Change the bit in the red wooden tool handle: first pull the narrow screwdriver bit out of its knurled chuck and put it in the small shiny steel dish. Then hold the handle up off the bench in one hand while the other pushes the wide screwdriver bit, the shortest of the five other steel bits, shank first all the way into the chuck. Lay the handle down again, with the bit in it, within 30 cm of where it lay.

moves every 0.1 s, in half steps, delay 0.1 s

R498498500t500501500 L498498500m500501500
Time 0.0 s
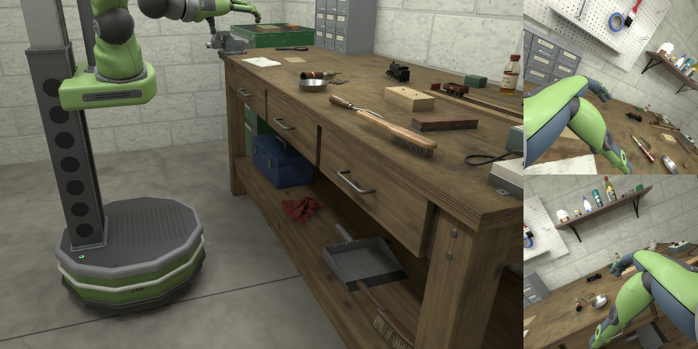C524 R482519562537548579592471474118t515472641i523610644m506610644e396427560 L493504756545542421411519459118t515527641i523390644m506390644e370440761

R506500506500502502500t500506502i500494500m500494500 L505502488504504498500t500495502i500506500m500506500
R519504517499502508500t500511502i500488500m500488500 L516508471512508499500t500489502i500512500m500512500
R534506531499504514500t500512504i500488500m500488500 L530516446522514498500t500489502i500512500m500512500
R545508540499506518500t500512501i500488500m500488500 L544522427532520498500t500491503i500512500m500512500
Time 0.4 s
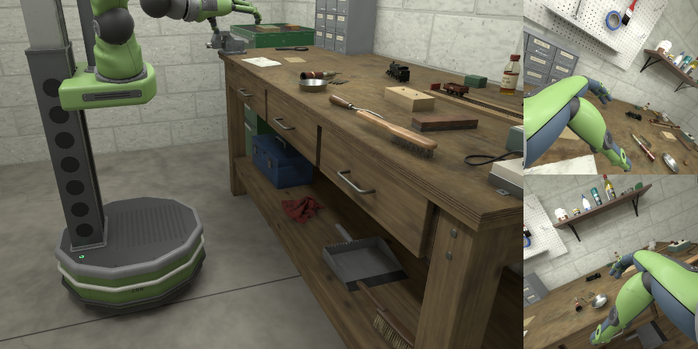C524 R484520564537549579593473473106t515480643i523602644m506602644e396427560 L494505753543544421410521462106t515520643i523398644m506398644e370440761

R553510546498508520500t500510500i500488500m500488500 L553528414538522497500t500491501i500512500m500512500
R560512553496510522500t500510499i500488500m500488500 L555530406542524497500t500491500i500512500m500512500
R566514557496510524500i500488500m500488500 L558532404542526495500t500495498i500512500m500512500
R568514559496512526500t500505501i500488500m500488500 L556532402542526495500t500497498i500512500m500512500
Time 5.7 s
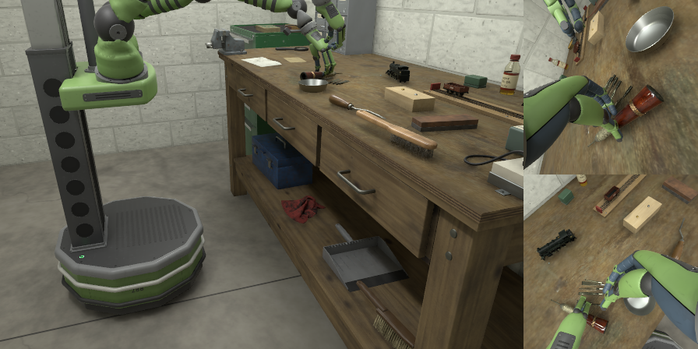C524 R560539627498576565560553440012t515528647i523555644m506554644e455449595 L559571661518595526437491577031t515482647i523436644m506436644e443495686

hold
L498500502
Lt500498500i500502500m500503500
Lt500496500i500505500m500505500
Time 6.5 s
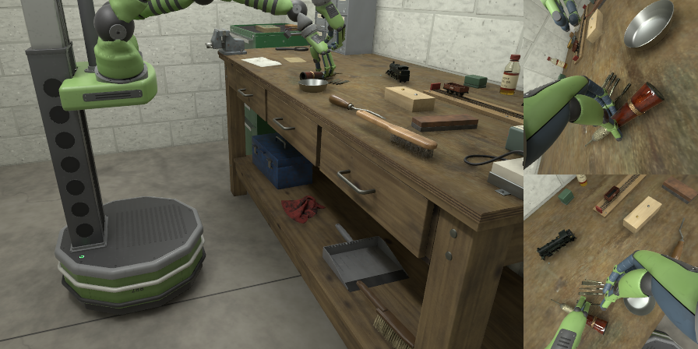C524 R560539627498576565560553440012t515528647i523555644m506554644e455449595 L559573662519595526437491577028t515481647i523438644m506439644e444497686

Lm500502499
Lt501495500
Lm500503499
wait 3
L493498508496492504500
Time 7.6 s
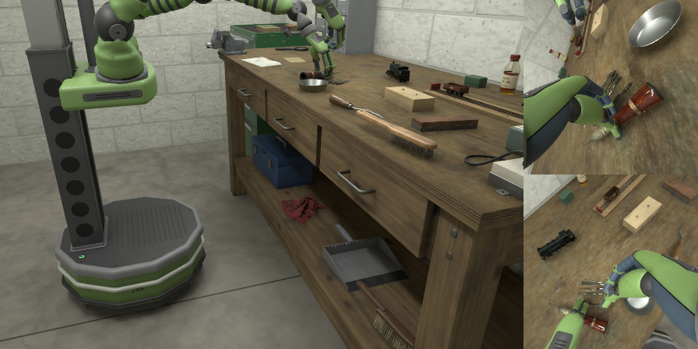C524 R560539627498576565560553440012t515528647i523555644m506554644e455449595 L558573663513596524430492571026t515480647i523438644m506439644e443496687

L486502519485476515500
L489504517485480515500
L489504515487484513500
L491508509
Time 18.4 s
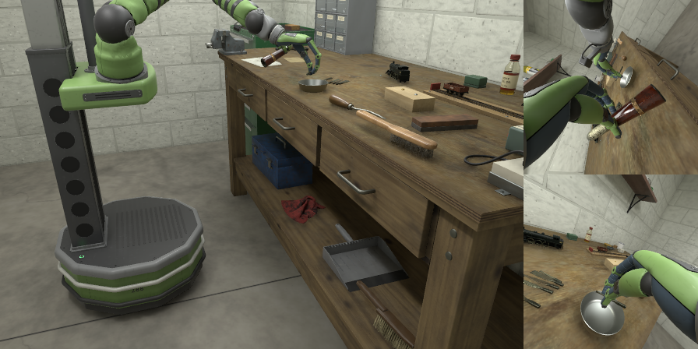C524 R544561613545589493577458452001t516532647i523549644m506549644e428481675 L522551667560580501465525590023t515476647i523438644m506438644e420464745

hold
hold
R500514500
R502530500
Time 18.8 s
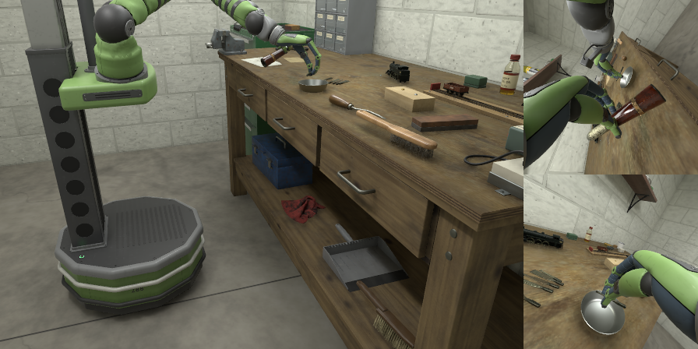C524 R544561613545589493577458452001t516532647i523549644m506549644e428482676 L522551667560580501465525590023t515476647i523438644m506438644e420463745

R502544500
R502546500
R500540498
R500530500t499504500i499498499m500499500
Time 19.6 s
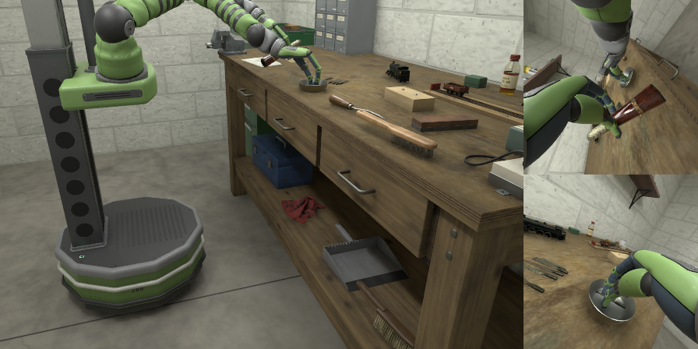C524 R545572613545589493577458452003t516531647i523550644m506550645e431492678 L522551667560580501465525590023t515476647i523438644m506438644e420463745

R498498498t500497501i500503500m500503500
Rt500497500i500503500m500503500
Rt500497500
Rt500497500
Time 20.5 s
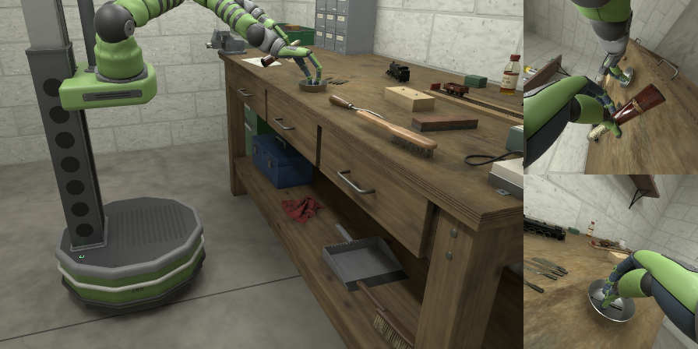C524 R545572613545589493577458452010t516528647i523553644m506553645e431492678 L522551667560580501465525590023t516476647i523438644m506438644e420463745

R500448500e493450483
R513422507506502506500i500502500m500502500e501400456
R525416512509504515500t499502500
R543428519514506521500i500501500
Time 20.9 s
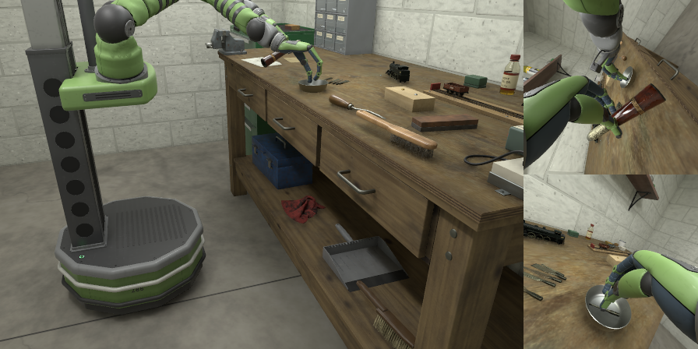C524 R545565613544590493577458452012t516526647i523553644m506553644e430485676 L522551667560580501465525590023t516476647i523438644m506438644e420464745

R554454522518506527500
R564478527520508530500m500500499
R572490532523508534500
R578492534525510536500
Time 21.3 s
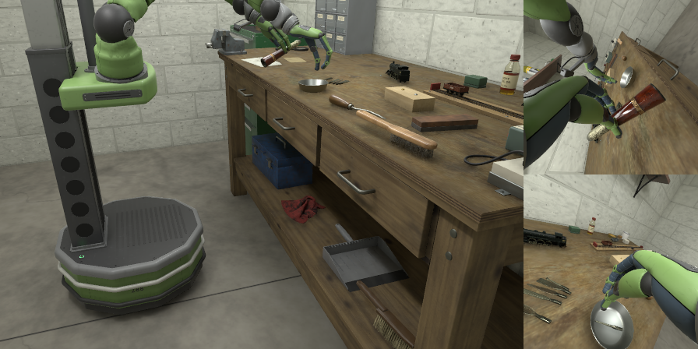C524 R553557618530595500580475446012t515528647i523555644m506555644e438459653 L522551667560580501465525590023t516476647i523438644m506438644e420463745

R581492536527510538500
R582492534527510538500
R579500538527510538500
R575508538527508538500
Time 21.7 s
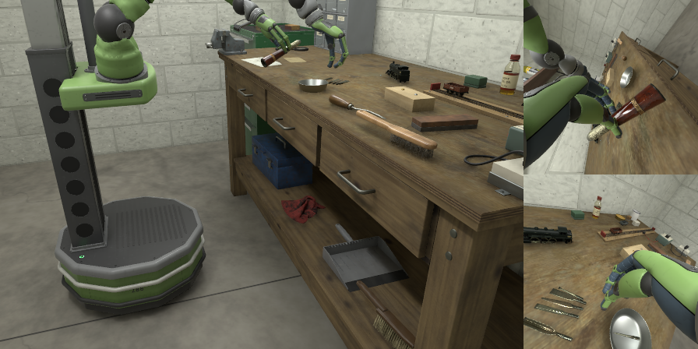C524 R566557624510599513579500439012t515528647i523555644m506555644e455455622 L522551667560580501465525590023t516476647i523438644m506438644e420463745

R563524541525508534500
R549538538522506528500
R526548532515504517500 Lt501477499
R508548525
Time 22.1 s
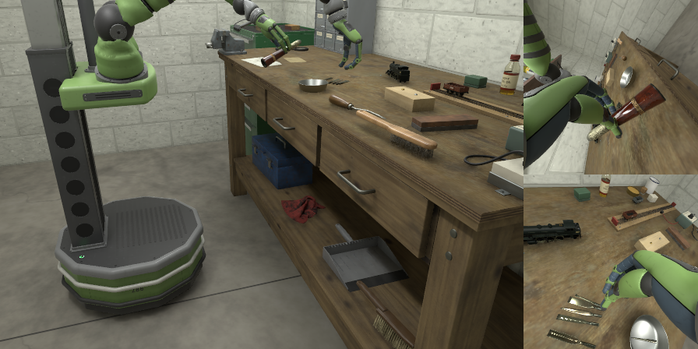C524 R576560631490596527573525437012t515528647i523555644m506555644e471473612 L522551667560580501465525590023t516476647i523438644m506438644e420463745

R497532514
hold
R496502502
hold
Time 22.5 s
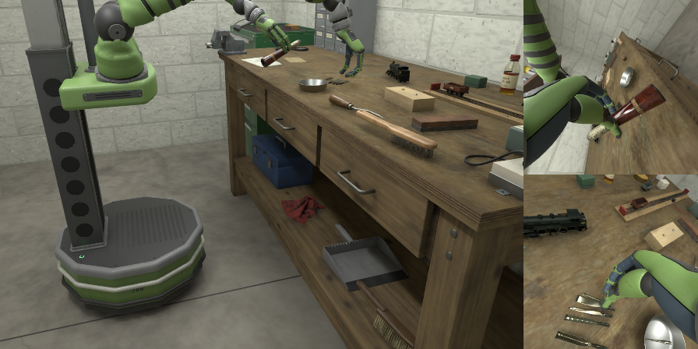C524 R578566634487595530572530437012t515528647i523555644m506555644e474480613 L522551667560580501465525590023t515476647i523438644m506438644e420463745

hold
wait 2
R498516506500496500500
R497532510500492500500
R497542512
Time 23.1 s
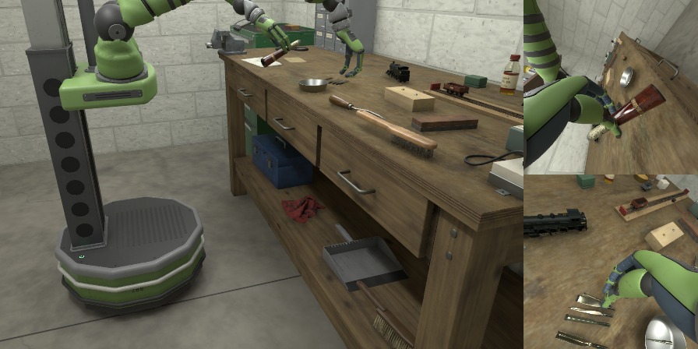C524 R578567634487595530572530437012t515528647i523555644m506555644e474480613 L522551667560580501465525590023t515476647i523438644m506438644e420463745

R497534510
R495520508
hold
hold
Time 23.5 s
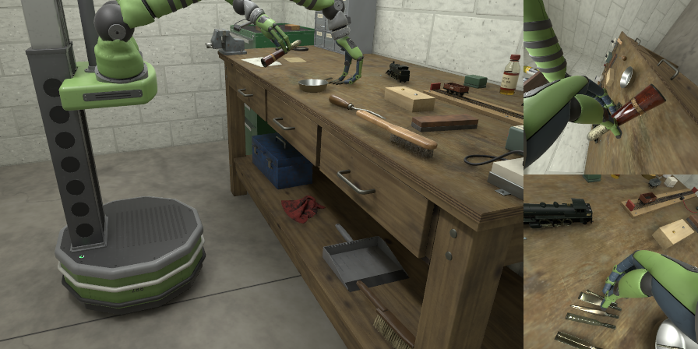C524 R577573636486595529574530440012t515528647i523555644m506555643e475483614 L522551667560580501465525590023t515476647i523438644m506438644e420463745

Ri500497500m500498501
Rt500503499i500495500m500496501
Ri500495500
Rt500503499i500494500m500495500
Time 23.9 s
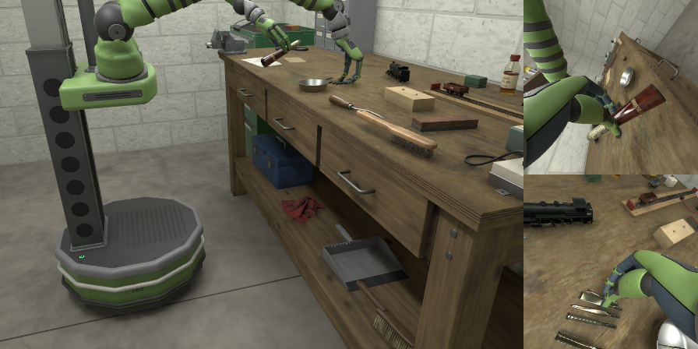C524 R577574636486595529574529440007t515529646i523551644m506551644e475483614 L522551667560580501465525590023t515476647i523438644m506438644e420463745

Rt500505500i500494500m500495500
Rt500505499m500495500
Rt500505499
Rm500501500
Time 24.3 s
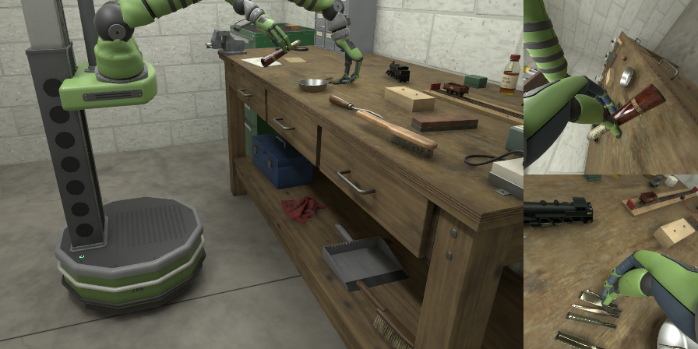C524 R577574636486595529574530440000t515534646i524545644m506546644e475483614 L522551667560580501465525590023t515476647i523438644m506438644e420463745

Rt500502500i499497499m500498499
R498498500i499496498
Rt500502500i499495498m500496499
Rt500504500
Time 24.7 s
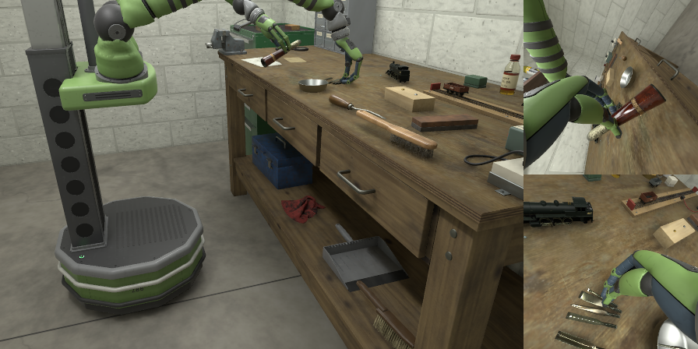C524 R577574636486595529574530440000t515534646i523545644m506546644e475483614 L522551667560580501465525590023t515476647i523438644m506438644e420463745

R498498500
R502498496
R511498491
R519498481
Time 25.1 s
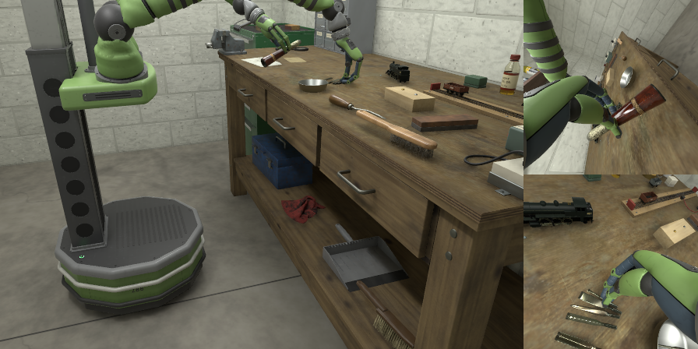C524 R578574636486595529574530440000t515533646i524544644m506545644e475483614 L522551667560580501465525590023t515476647i523438644m506438644e420463745

R524498478498500498500
R515496483493502491500
R502494494487506485500
R490494505483508481500
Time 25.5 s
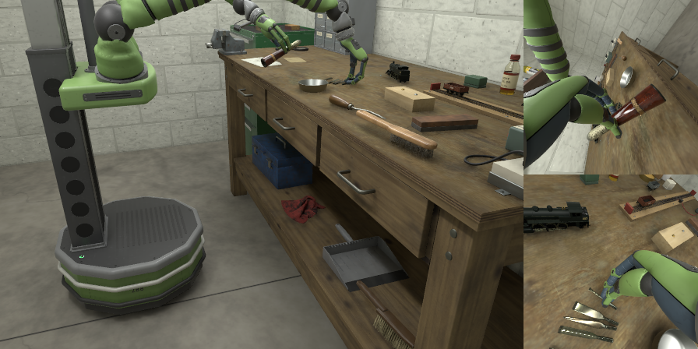C524 R581574633488595528574527439000t515533646i524543644m506544644e477487613 L522551667560580501465525590023t515476647i523438644m506438644e420463745

R488496505482510479500
R488500505480510478500
R488502505482510479500
R490502503487506485500
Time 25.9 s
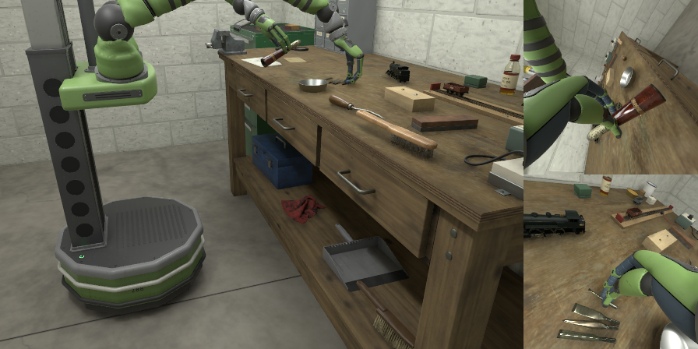C524 R581573633501598518573511433000t515533646i524544644m506544644e473481621 L522551667560580501465525590023t515476647i523438644m506438644e420463745

hold
R496502500
hold
hold
R491502483494490504500
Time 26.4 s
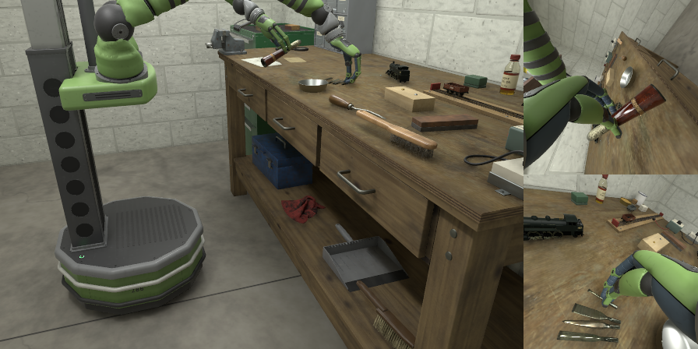C524 R580573633507599514572505431000t515533646i524544644m506545644e470479627 L522551667560580501465525590023t515476647i523438644m506438644e420463745

R486502469489478509500
R482504452485466513500
R480504446485460515500
R482504450487454511500
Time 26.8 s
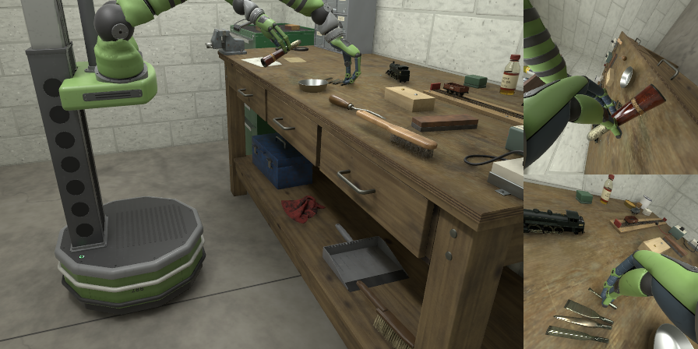C524 R579573630502600509578504438000t515533646i524543644m506545644e470477624 L522551667560580501465525590023t515476647i523438644m506438644e420463745

R481504458489452507500
R483504467494450504500
R484504473498450502500
R484504473500450502500
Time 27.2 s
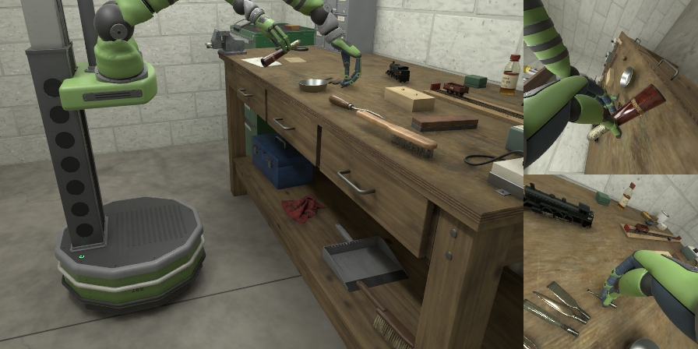C524 R576574623496600502592505461000t515533646i524544644m506545644e470472616 L522551667560580501465525590023t515476647i523438644m506438644e420463745

R484504473500450502500
R486504477500450500500
R487504483500450500500
R489504489500450500500
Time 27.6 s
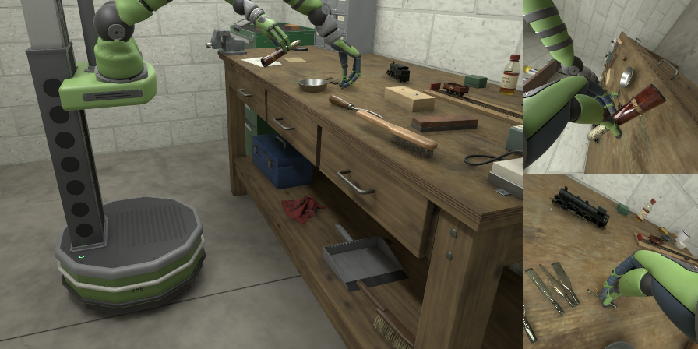C524 R574574619495600500599505488000t515533646i524544644m506545644e470468603 L522551667560580501465525590023t515476647i523438644m506438644e420463745

R489504491500450502500
R488504493500450502500
R488504495502448502500
R488504501502448500500
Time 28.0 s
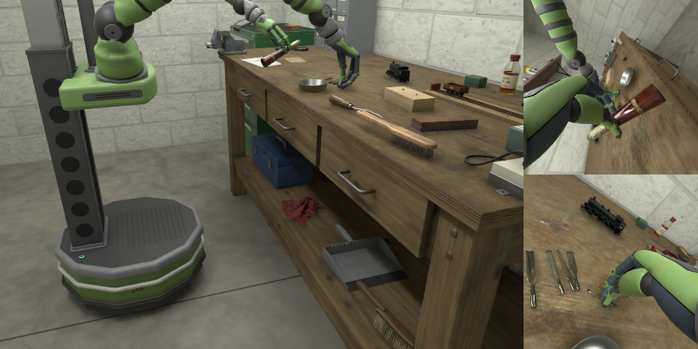C524 R572574617495600499598505517000t515533646i524544644m506545644e470469589 L522551667560580501465525590023t515476647i523438644m506438644e420463745

R487504509502450500500
R485504517500450500500
R482504525500450500500
R478502530500448500500
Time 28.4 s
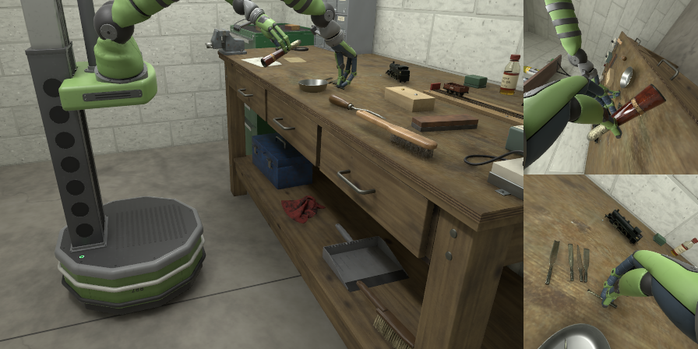C524 R571574618495600497590505544000t515533646i524544644m506545644e472474576 L522551667560580501465525590023t515476647i523438644m506438644e420463745

R471502538502450500500
R456502547502450502500
R444502552502454502500
R428504553500464502500
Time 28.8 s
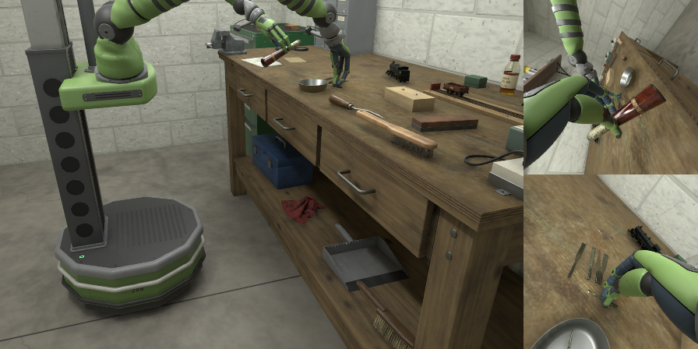C524 R567574624496600496573505568000t514533646i524544644m506545644e473479569 L522551667560580501465525590023t515476647i523438644m506438644e420463745

R418504548500476500500
R411502539
R407502529502494500500
R404502519
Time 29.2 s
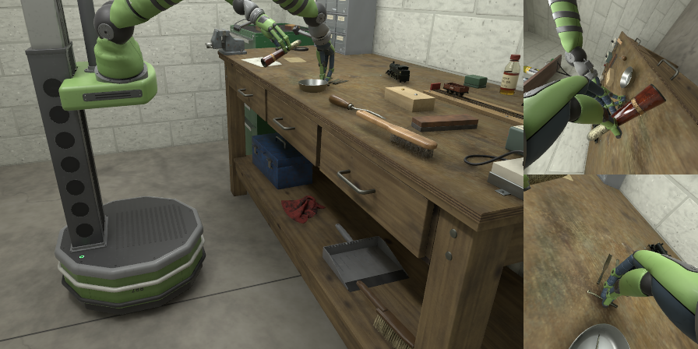C524 R555574633497600495561505579000t514533646i524543644m506545644e470476567 L522551667560580501465525590023t515476647i523438644m506438644e420463745

R401504508
R402504496
R403504486
R403502478
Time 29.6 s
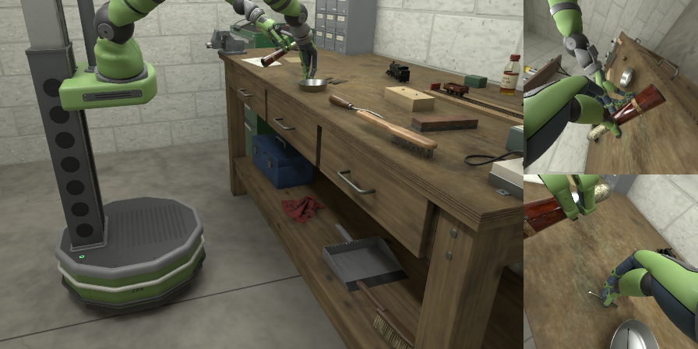C524 R539574635498600496560505580000t514533646i524543644m507545644e464466566 L522551667560580501465525590023t515476647i523438644m506438644e420463745

R408502475
R420502476
R435504481
R457504487
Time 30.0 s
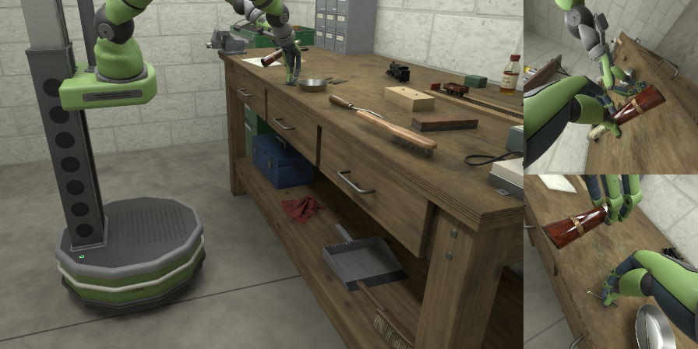C524 R525574632498600496560504580000t514533646i524543644m507545644e456458563 L522551667560580501465525590023t515476647i523438644m506438644e420464745

hold
hold
hold
hold
